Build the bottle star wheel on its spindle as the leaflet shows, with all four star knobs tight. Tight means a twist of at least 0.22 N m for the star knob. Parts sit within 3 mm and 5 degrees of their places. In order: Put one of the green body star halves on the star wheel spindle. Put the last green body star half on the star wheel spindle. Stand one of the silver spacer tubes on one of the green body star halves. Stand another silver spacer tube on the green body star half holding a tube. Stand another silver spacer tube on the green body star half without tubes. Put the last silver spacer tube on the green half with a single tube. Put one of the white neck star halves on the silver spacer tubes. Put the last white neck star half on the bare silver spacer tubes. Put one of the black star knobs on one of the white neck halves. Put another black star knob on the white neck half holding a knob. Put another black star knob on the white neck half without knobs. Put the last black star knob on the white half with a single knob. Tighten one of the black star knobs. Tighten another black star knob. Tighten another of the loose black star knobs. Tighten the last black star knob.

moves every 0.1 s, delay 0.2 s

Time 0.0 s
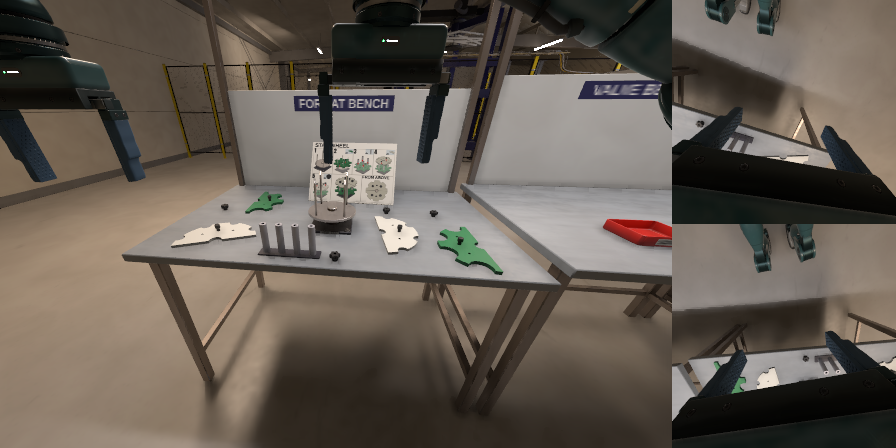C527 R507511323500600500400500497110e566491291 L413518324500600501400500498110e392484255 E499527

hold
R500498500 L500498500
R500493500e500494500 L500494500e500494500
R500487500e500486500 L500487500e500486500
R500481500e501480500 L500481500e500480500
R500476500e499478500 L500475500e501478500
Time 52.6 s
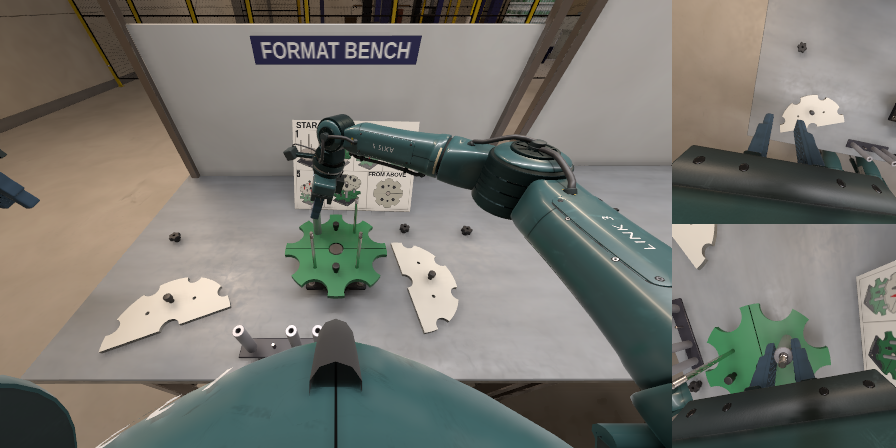C545 R479595360473596500499500600021e554539314 L359559324500599514600500501030e361528245 E500545

R500500499500500500515
R500500499500500500514
R500500500
hold
hold
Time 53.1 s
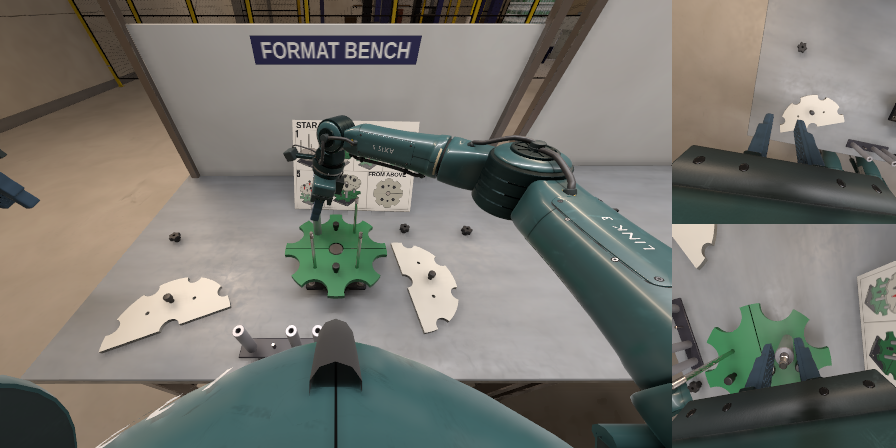C545 R479595359473596500499500600033e554539314 L359559324500599514600500501030e361528245 E500545

hold
R500488500 L510504496501508500508
R500476500 L523509492503518499500
R500464500 L536514488504528499500
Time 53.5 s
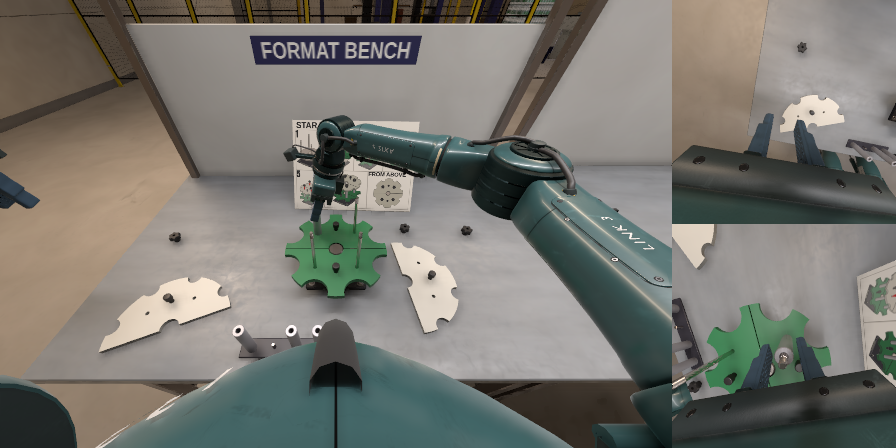C545 R479595360473596500499500600035e554539314 L360559324500599514600500500030e361528245 E500545

R502459499 L544517485505534499500
R511460496500504500500 L549519484505538498500
R523466490500508499500 L552520483505540496500
R540477483500513498500e545482492 L554520481505541495500
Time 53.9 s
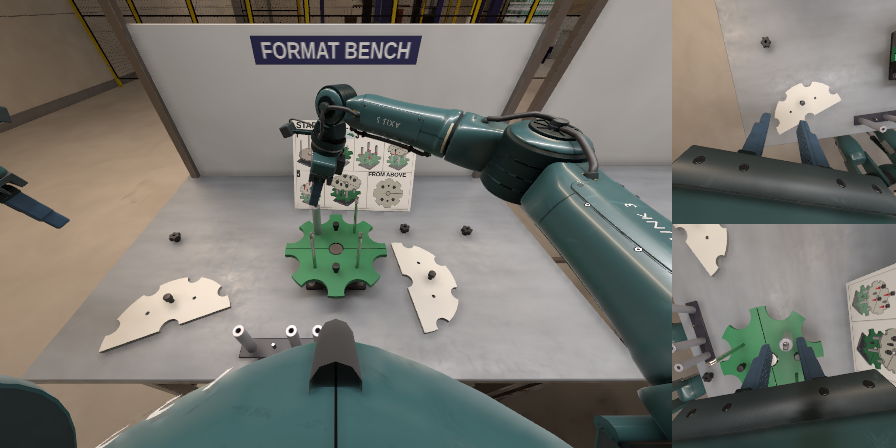C545 R480580359473596500500500600035e554533314 L375566319508598519591501459038e360535239 E500545

R552486478499517498500e557484486 L553519480504540495500
R560490475499520498500 L553520480503541494500
R561490474499521498500 L554520480502541494500
R561491473498521498500 L553520479502540494500
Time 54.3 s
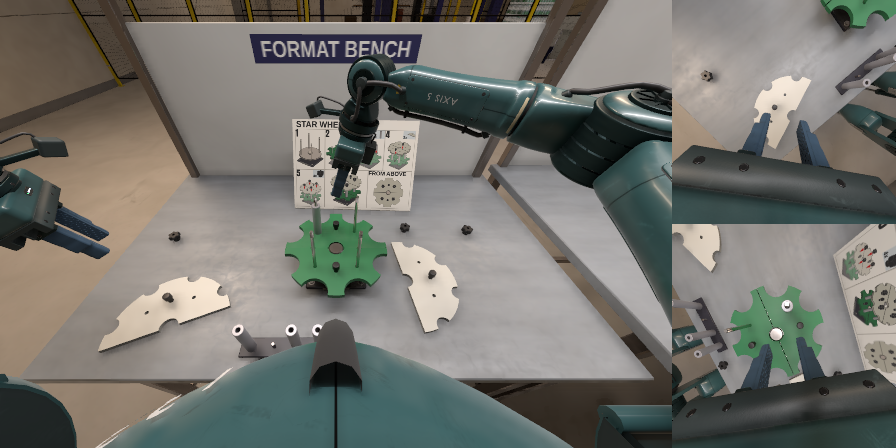C545 R497570352476597506520499598035e571525311 L397573311524596516554500416038e360540234 E500545

R561491473498521498500 L552520478501541493500
R561490473498520497500 L551520478500541493500
R561491473498520497500 L551520478499540493500
R560491474497520498500 L550520478498540494500
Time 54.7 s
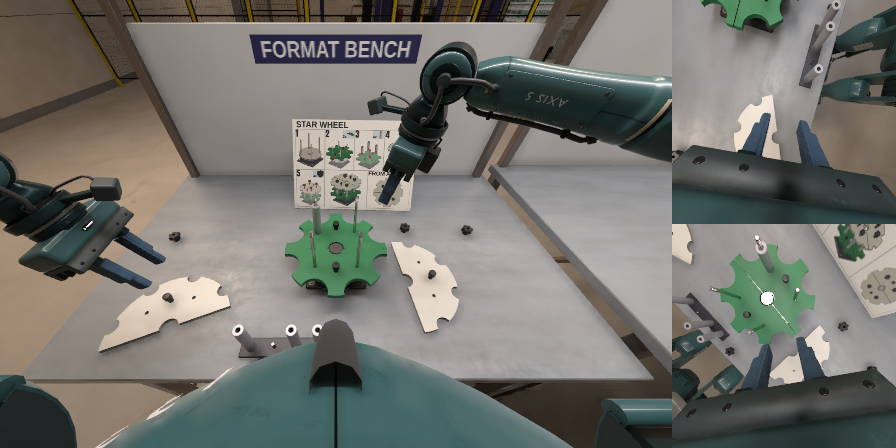C545 R522566341481598511548499588035e595522300 L419582303537593499498500400038e360538238 E500545

R561491473497521498500 L549520477497540494500
R561490473497521498500e535501452 L547520478497539494500
R560490473498520498500 L541520481497534495500
R558490474498519498500 L528521487498524497500
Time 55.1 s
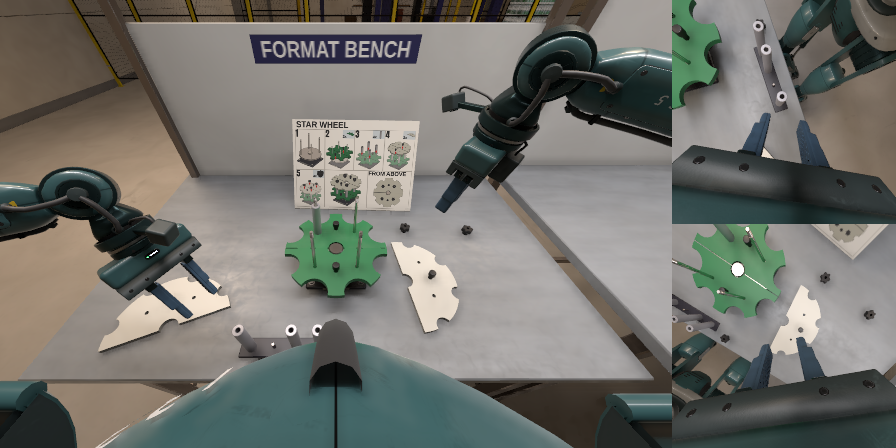C545 R547562330487598513571500570035e613522283 L439590293537589474444499417038e363528255 E500545

R554492476497518498500 L515521493499513499500
R542496481497514499500 L505514498500505499500
R530499486498510499500 L502507500
R516501493499505499500 L500501501500500500500
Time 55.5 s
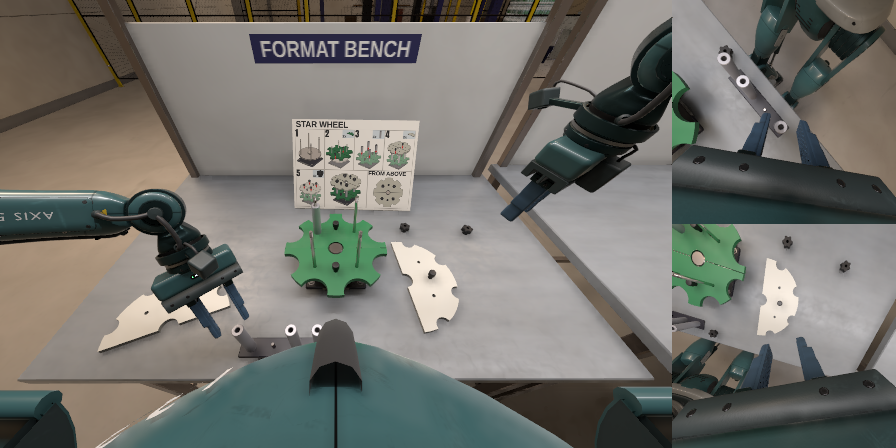C545 R570558320493599513587500549035e624525263 L449598288531587461421500438038e371525274 E500545

L500500500
hold
hold
hold
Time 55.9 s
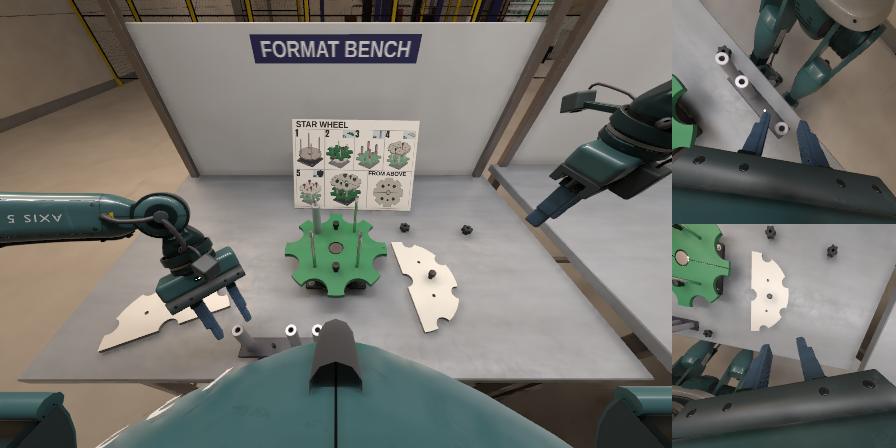C545 R576559318494599513590500543035e627528257 L450599288531587461421500439038e372526275 E500545

L499510500
L498519500500501501500e502513505
R500500500 L498523500
L499523500
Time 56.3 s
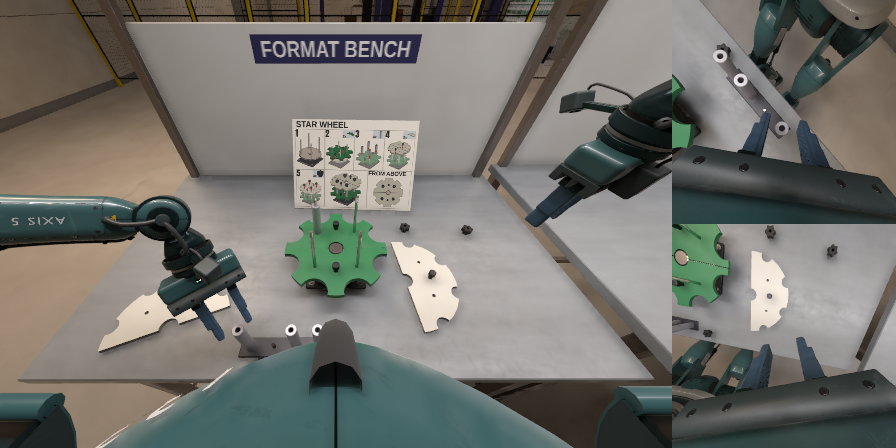C545 R576559318494599512590500543035e627528257 L449601288530587460421500439038e372526276 E500545

L500522500
L500520500
L500512500
hold
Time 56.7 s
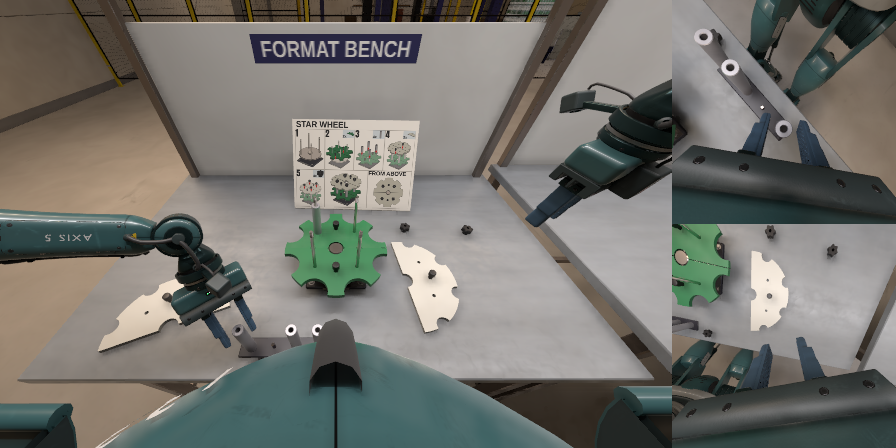C545 R576559318494599512590500543035e627528257 L449611289530587460421499439038e373531278 E500545

hold
L500500500500500500462
hold
hold
hold
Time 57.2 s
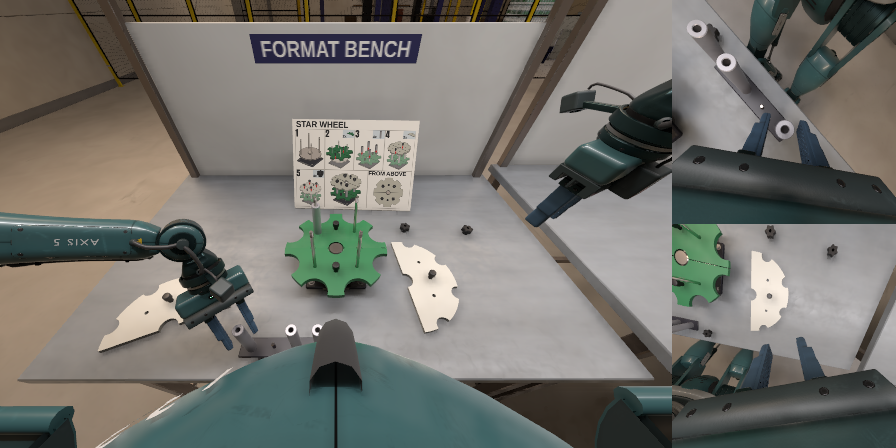C545 R576559318494599512590500543035e627528257 L449613288530587460421499439038e373532279 E500545

hold
hold
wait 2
L500488500
L500475501
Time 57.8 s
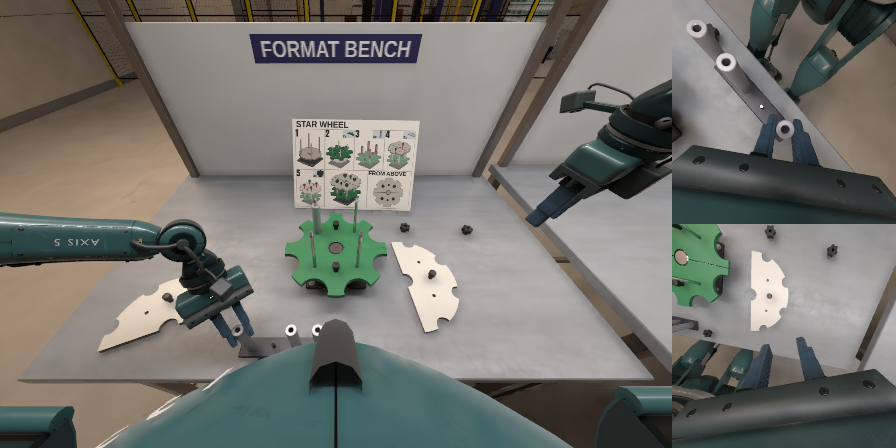C545 R576559318494599512590500543035e627528257 L449613288530587460421499439021e373532279 E500545

L502463503500498500500
L506456507500496500500e497483493
L514450515500492500500e504479501
L522447524499488500500e510477509
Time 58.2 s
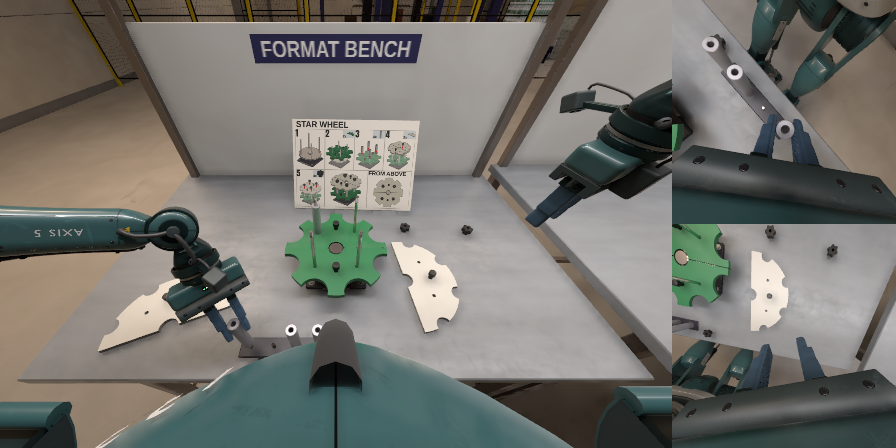C545 R576559318494599512590500543035e627528257 L449604289530587461421499438021e372530276 E500545

L526446529499486499500e512477511
L527446531500485499500e515475512
L528447532500484499500
L530448535500483499500
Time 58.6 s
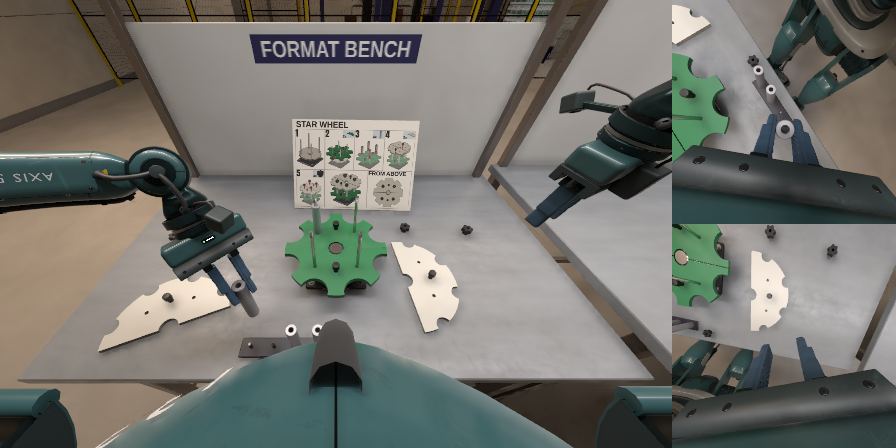C545 R576559318494599512590500543035e627528257 L457583298536587465431499427021e375520278 E500545

L533454538500483499500
L535461542500483500500
L539474546501483500500e536480524
L542487550501483500500e541484526
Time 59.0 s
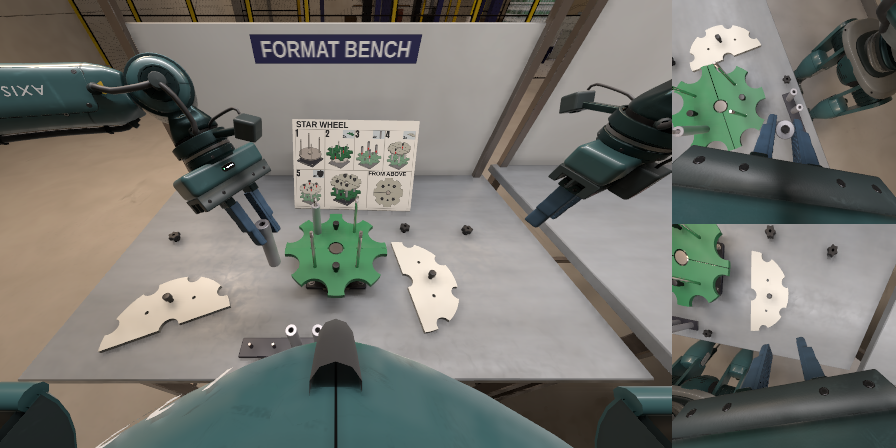C545 R576559318494599512590500543035e627528257 L469562312543587475450499413021e383511285 E500545

L544496552501484499500e545491527
L544500553501484499500e547497526
L544502553501484500500e550500524
L542502552501484500500e551502522
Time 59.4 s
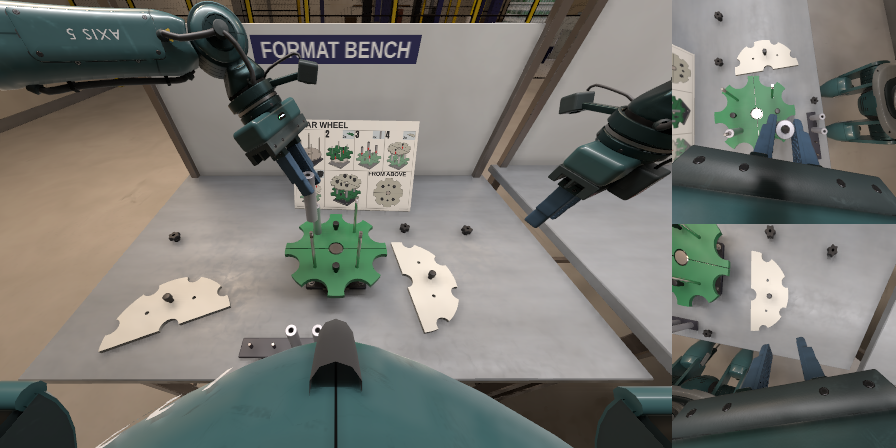C545 R576559318494599512590500543035e627528257 L486554332548587486472499404021e400504296 E500545

L537505546501486500500e546506517
L530509538501488499500e538509513
L518517524501493500500e524510508
R500500500 L507521511501497500500
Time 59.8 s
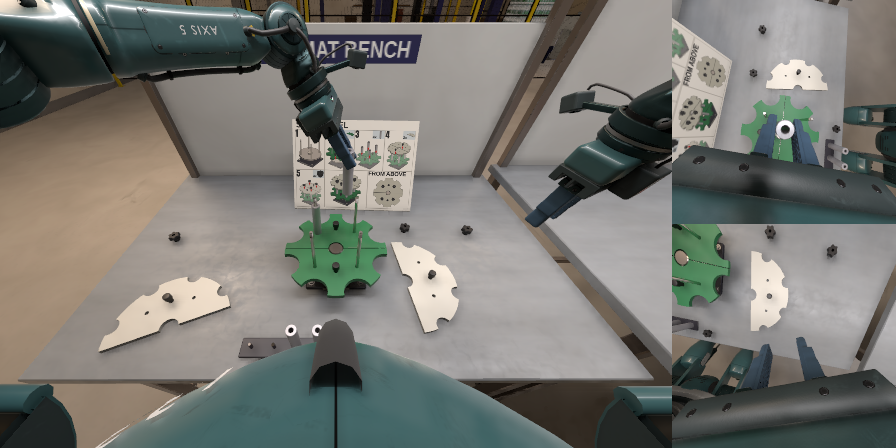C545 R576559318494599513590500543035e627528257 L503554353550587496494499400021e421505305 E500545

L500517504501499500500
L499507501
hold
hold
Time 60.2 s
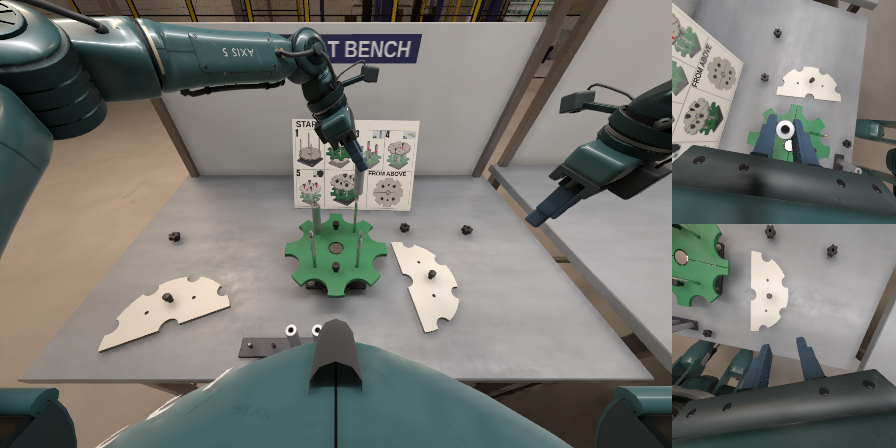C545 R576559318494599512590500543035e627528257 L509561360550587500500500400021e427509308 E500545

hold
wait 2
L500501500
L500503500
L500505501499500501500
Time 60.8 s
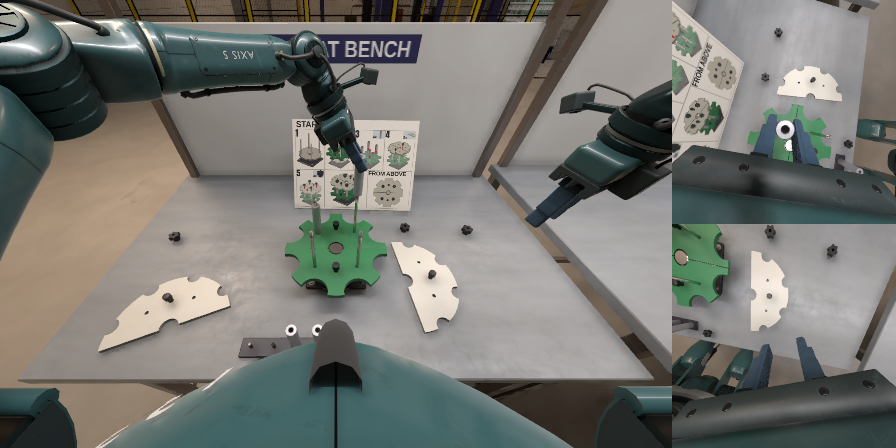C545 R576559318494599512590500543035e627528257 L508561360550587501500500400021e427509308 E500545

L500505501
L500505500
L500505500
L499506500
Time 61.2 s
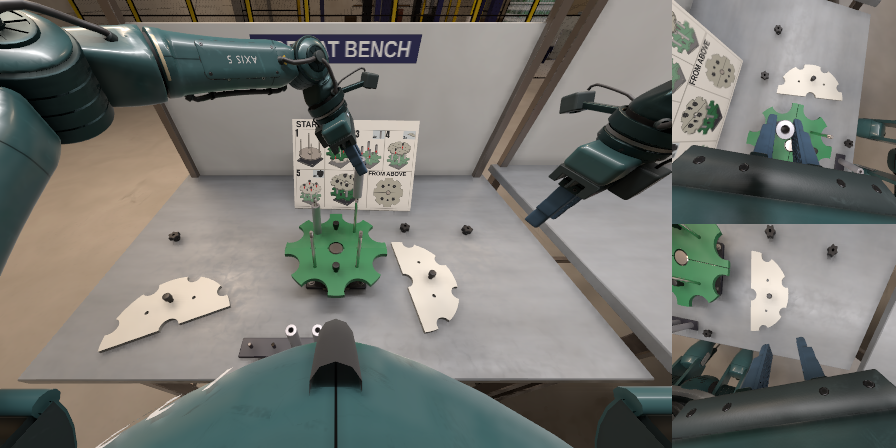C545 R576559318494599512590500543035e627528257 L508563360549587500500499400021e428510308 E500545

L500506500
L500505500
L500503500
hold
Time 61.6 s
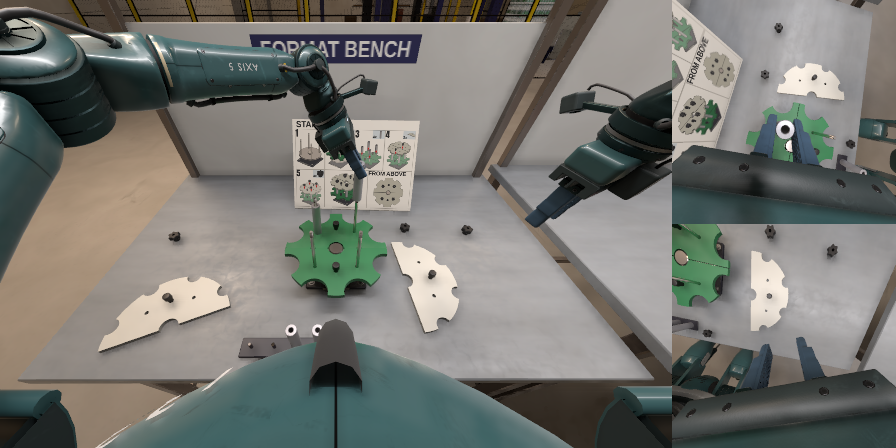C545 R576559318494599512590500543035e627528257 L508566360549587500500499400021e427511309 E500545

hold
hold
L500509500
L500520500
L500533499
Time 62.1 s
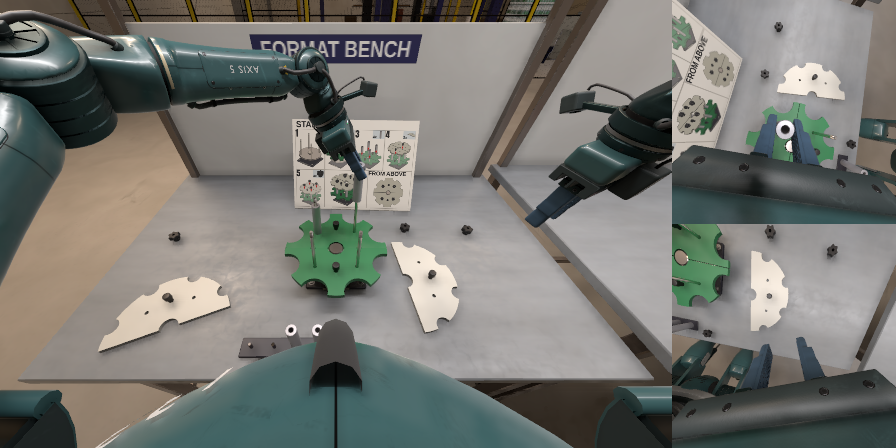C545 R576559318494599512590500543035e627528257 L508566360549587500500499400021e427511309 E500545

L500539500
L500542500
L500540500
L500534499
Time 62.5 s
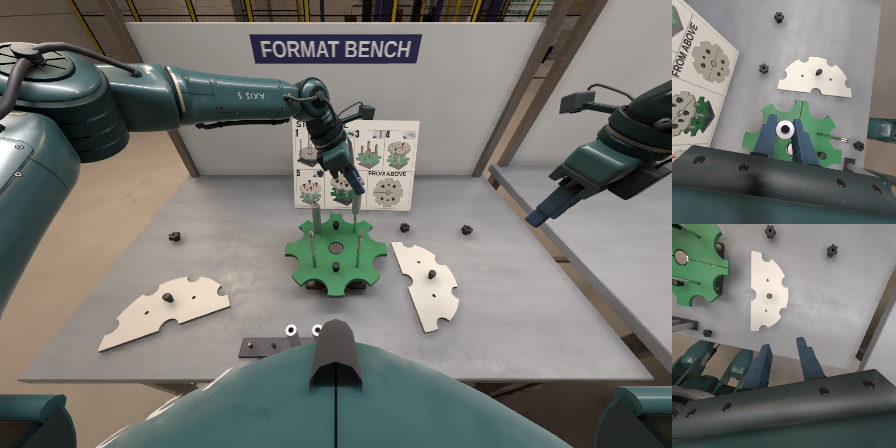C545 R576559318494599512590500543035e627528257 L508578360549587500500499400021e427517310 E500545

L500524500
L499515500e502505501
L499511500
L500506500
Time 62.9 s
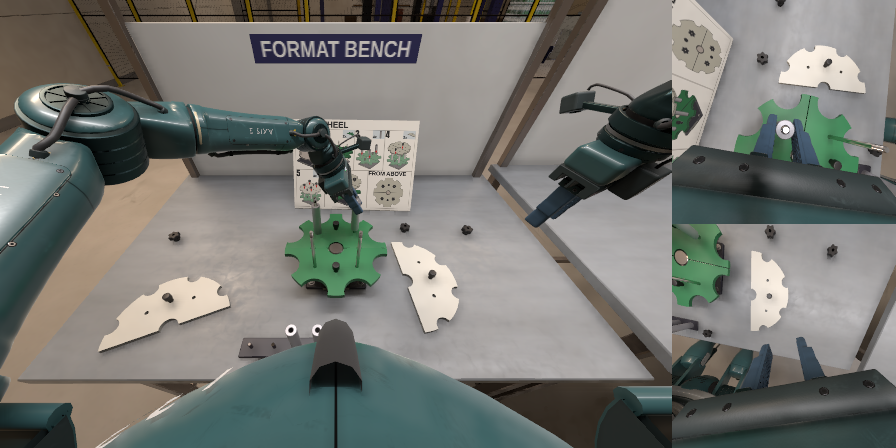C545 R576559318494599512590500543035e627528257 L508592360549587500500499400021e428524312 E500545

hold
hold
L500500500500500500514
hold
